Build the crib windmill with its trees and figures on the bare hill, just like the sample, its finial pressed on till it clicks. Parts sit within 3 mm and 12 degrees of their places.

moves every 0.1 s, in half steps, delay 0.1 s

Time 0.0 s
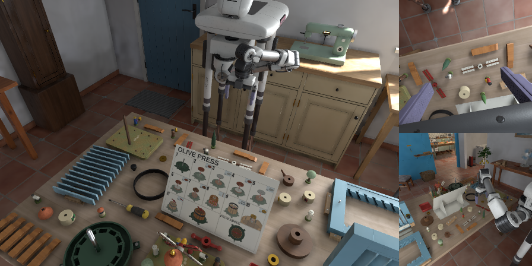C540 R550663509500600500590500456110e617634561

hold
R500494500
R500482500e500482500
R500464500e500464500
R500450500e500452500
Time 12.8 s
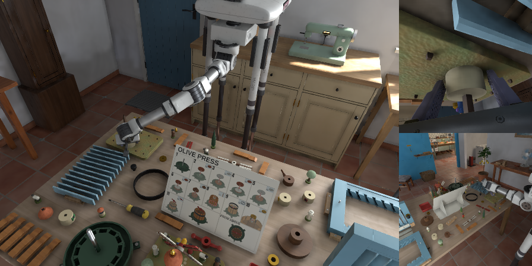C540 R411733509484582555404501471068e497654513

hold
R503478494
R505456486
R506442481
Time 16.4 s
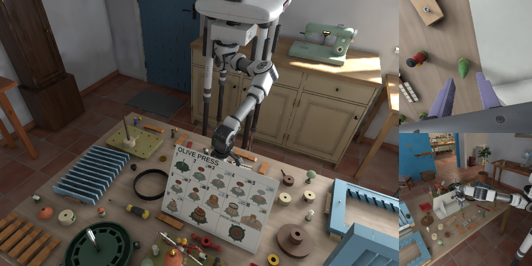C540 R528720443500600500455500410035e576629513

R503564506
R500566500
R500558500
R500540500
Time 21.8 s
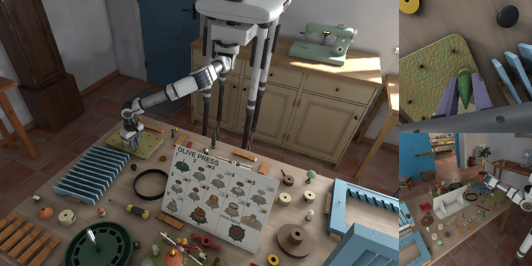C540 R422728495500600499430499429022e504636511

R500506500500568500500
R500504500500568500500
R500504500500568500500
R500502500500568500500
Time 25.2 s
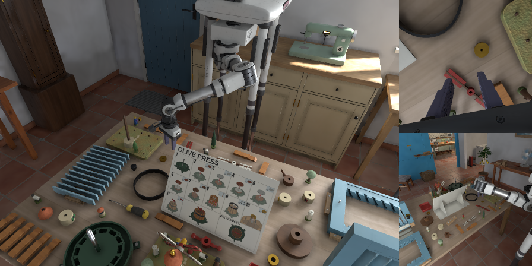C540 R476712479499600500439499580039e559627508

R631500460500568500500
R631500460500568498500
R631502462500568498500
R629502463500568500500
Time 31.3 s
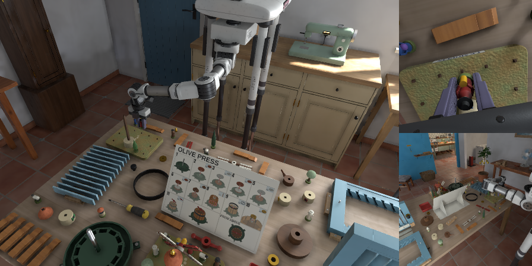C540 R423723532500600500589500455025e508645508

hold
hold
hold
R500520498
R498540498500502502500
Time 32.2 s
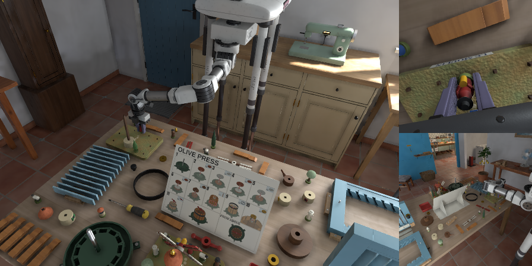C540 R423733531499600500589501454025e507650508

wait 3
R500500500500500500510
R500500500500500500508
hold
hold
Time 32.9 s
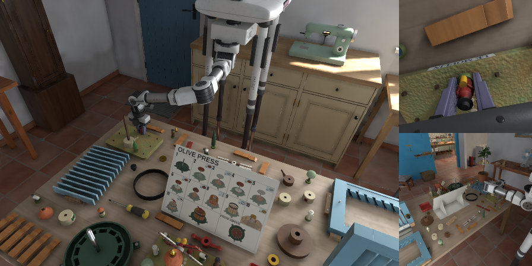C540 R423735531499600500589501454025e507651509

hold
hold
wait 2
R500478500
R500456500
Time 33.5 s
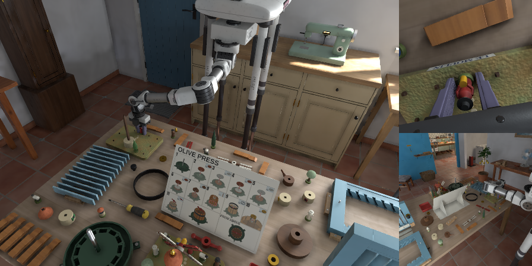C540 R423734531499600500589501454033e507650508

R500436500
R498434504500502500506
R492440519500512500500
R481454538500526500500
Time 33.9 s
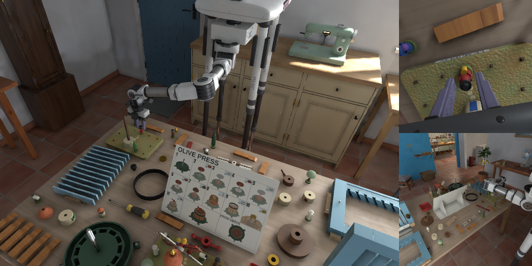C540 R423722532499600500588501453033e508644508

R468476567500544498500
R456492588500558498500
R450506597500564500500
R454512590500560500500
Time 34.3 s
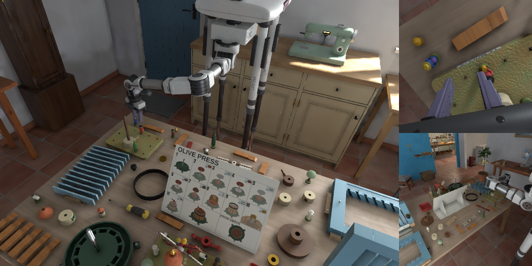C540 R416718546500600500568500427039e496643514

R468524565500544500500
R481532540500526500500
R491524517500512500500
hold
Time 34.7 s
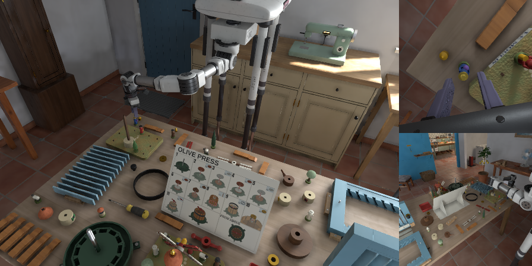C540 R410723558500600500546500411039e488646518

R500500500
hold
hold
R498522496500502500500
R495544492500504500500
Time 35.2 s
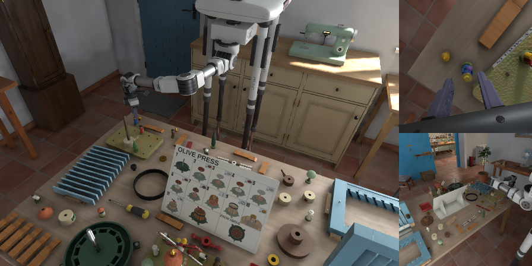C540 R409723558500600500545500411039e488647519

R495562494500504500500
R498566498
R500558500
R500542500
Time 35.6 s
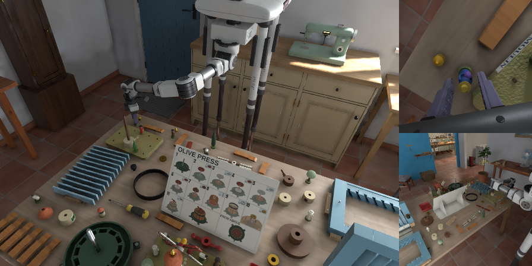C540 R409735557500600500543500410039e487654520

R500522500
hold
hold
R500498500500500500482
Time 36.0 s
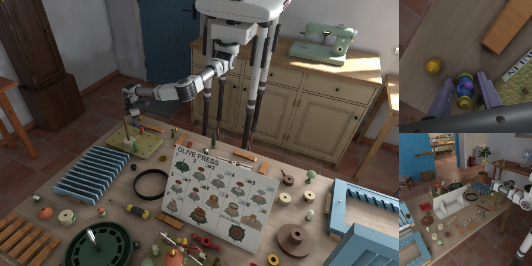C540 R409739557500600500543500410039e487655520

hold
hold
hold
hold
hold
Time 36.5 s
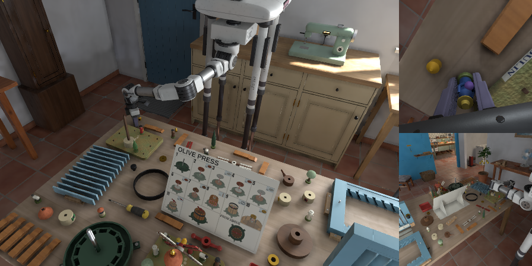C540 R409739557500600500543500410025e487655520

hold
R500500500500500500495
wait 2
R501474494500492500500
R503448488500480500500
R504436476500456500500
R505444465500436500500
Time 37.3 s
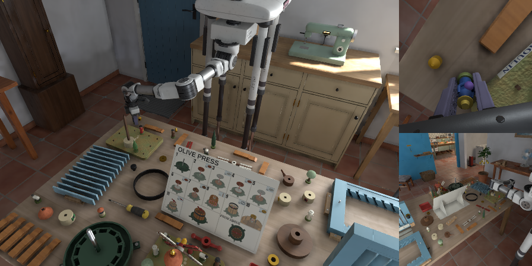C540 R409733556500600500551500414025e489651518

R506458457500424500500
R506472455500420500500
R506482455502420500500
R506488455500420500500
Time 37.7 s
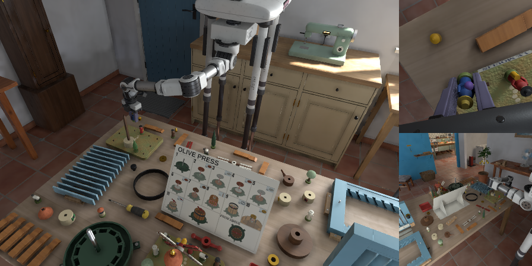C540 R410725547500600500588500452025e493647515

R506492455500422498500
R506494457500424498500
R505496465500436500500
R504498476500452500500
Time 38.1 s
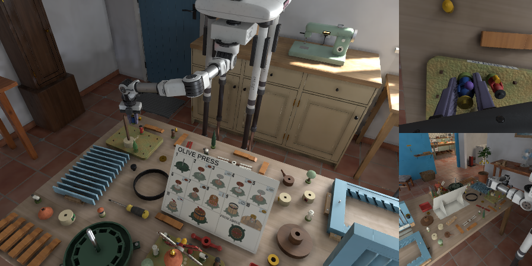C540 R412723539500600500600500504025e497646513

R503500486500474500500
R499500494500490500500
hold
hold
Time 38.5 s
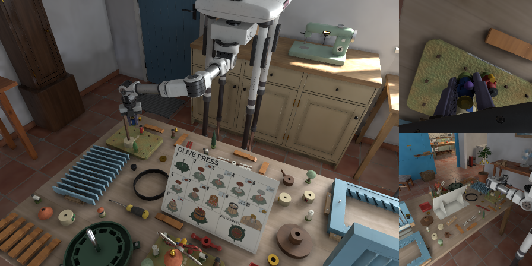C540 R412723536500600500598500521025e497645513

hold
R502522502e498516500
R502542502498500500500e498526500
R502550502e496530502
R500542502
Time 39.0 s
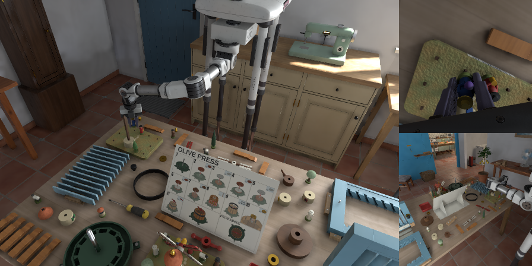C540 R412728536500600499598500521025e497649513

R500532500
R500524500
R500512500
R500504500
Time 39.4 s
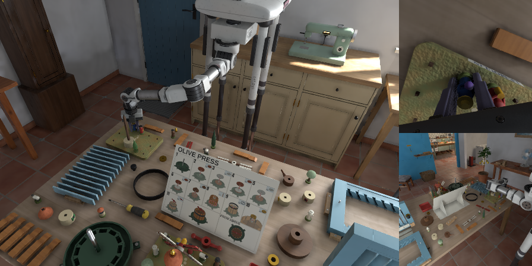C540 R412734536500600499598500521025e496652514

hold
hold
R500502500500500500510
R500502500500500500508
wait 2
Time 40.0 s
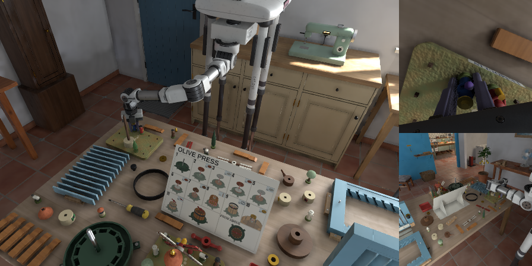C540 R412734536500600499598500521035e496652514

hold
hold
hold
hold
R500478500
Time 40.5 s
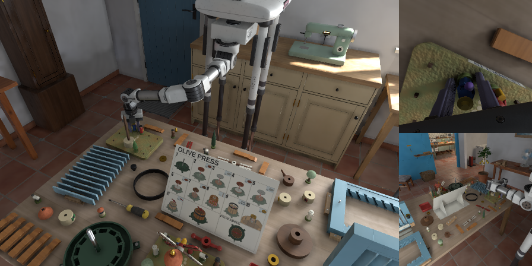C540 R412735536500600499598500521033e496652514

R500454500
R502434500
R506430497500500500520
R521440484500494500500
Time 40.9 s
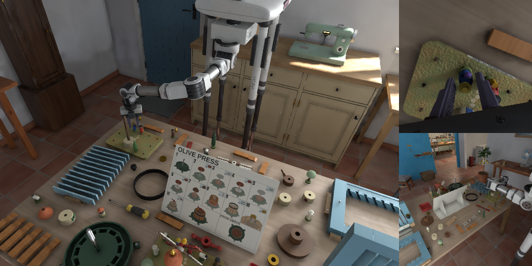C540 R413721536500600499598501521033e498646513

R540458470500488500500
R570478448500480500500
R593492434500474500500
R608498422500470500500
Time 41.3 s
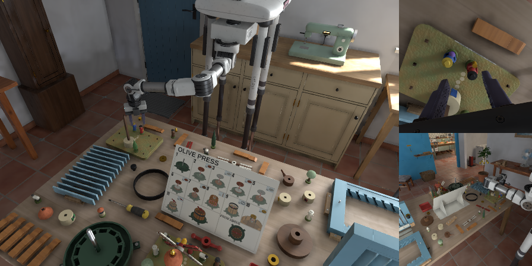C540 R425717527499600499594501533053e512641507

R610500422500470498500
R610500422500470498500
R610502424502470500500
R614502426502470500500
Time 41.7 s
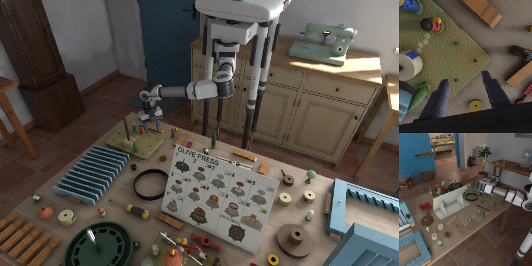C540 R448717511500600499585501552053e536639503

R614500426500470498500
R614500428500468498500
R614500430500468500500
R616500432500468500500
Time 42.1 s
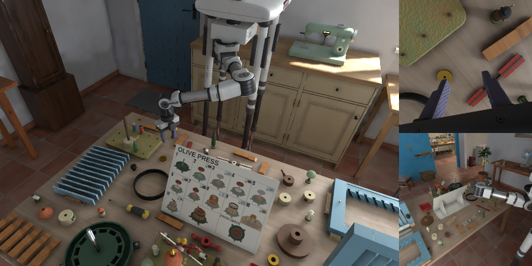C540 R471718497500600499571501570053e558637505

R617500434500470500500
R617500436500470498500
R617500436500470498500
R619500439500468500500
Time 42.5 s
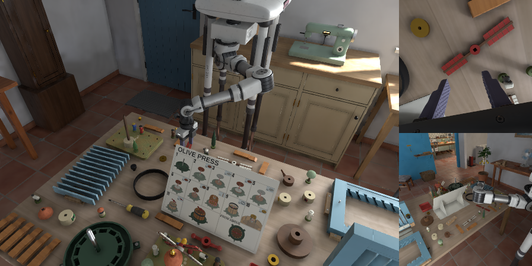C540 R495717484500600499555500584053e577635512

R621500441500468500500
R624500445500468500500
R624500447500470500500e566508544
R626500449500468500500e560506545
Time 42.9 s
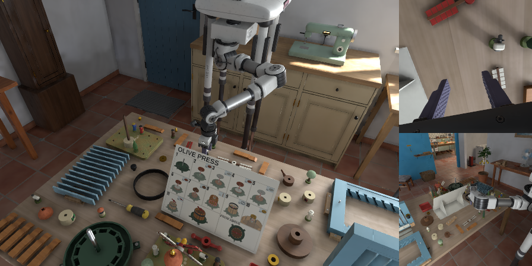C540 R520717472500600500535500594053e593635521

R626500453500468500500
R627500457500468498500
R627500461500470498500
R629500465500470500500
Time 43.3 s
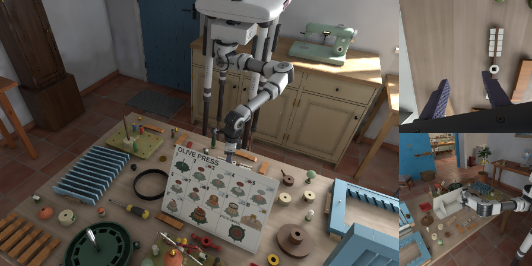C540 R546717464501600500513500599053e603636530

R632502468500468500500
R632502472500468500500
R631500479500470500500
R633500482500470500500
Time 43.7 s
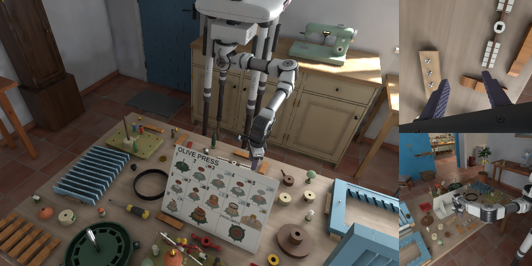C540 R573717458500600500491500600053e610637537

R633500484500470500500
R633502484500470500500
R633502484500470498500
R635500484500470498500
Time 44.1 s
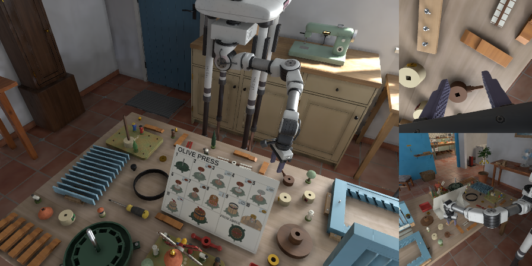C540 R600718455500600500470500596053e614639542

R633500484500470500500
R631502484500470500500
R623504485500472498500
R597504487500478498500
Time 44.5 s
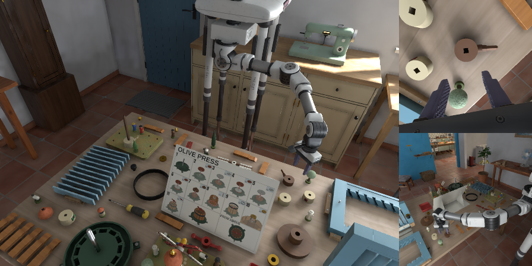C540 R627718452500600500451499587053e612644540

R569504490500484500500
R536502493498492500500
hold
R500500500500500498500
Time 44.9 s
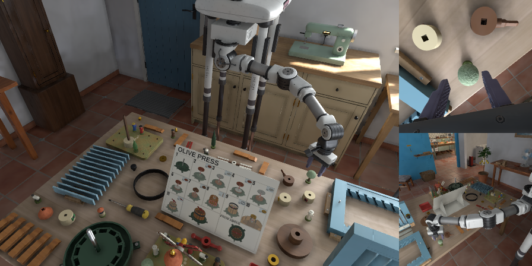C540 R636718451499600500445500583053e610647536

hold
hold
hold
R503522506
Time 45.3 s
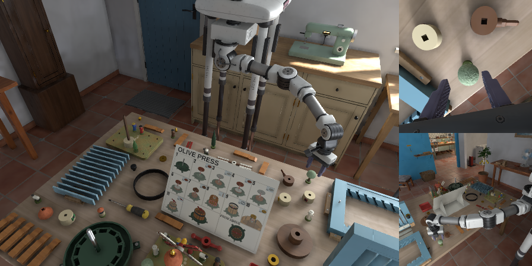C540 R636718451500600500445500583053e610646536

R505546512
R503558512
R500548504
R500528500
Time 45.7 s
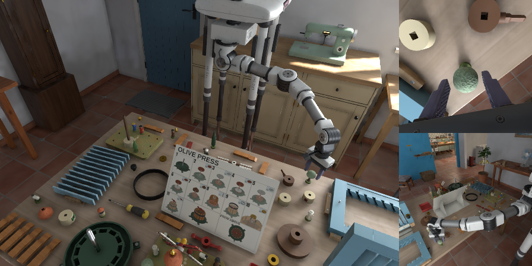C540 R637728453500600500445500583053e611651537

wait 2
R500500500500500500484
hold
R500500500
hold
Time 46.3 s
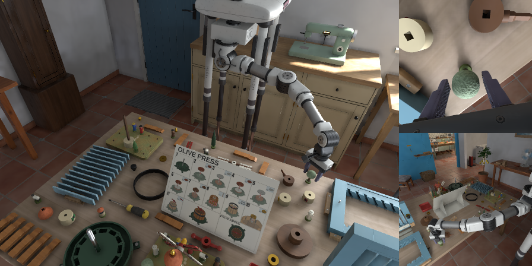C540 R637729453500600500445500584053e610652537

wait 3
R500500500500500500496
hold
hold
R496468500
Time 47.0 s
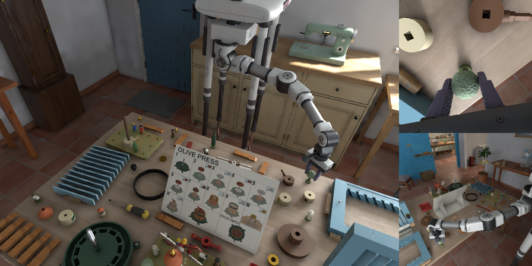C540 R637729453500600500445500584040e610652537

R490436503500502500500
R468402507498510500500
R445394515500518500500
R416402521500526500500
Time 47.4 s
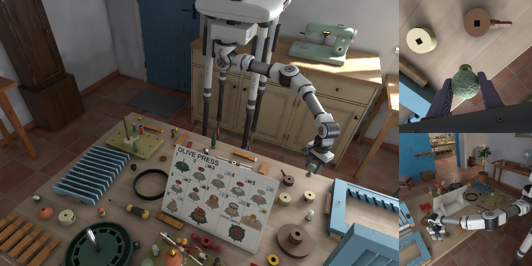C540 R631713454500600500450501587040e614641542

R394424525500532500500
R378448531500538500500
R370466531502540502500
R366482534502540502500
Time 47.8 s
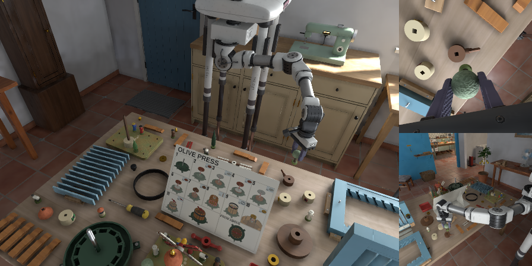C540 R608701460501600499473501596040e616630549

R364492534502542502500
R365498536500542500500
R365498538500542500500
R365500540500542502500
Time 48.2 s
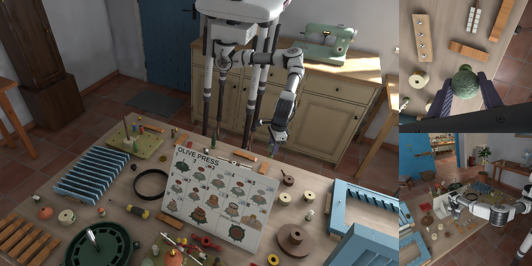C540 R581700467501600500502500600040e615626549

R367500542500542502500
R369500546500542502500
R372500549500542500500
R372500553500542500500
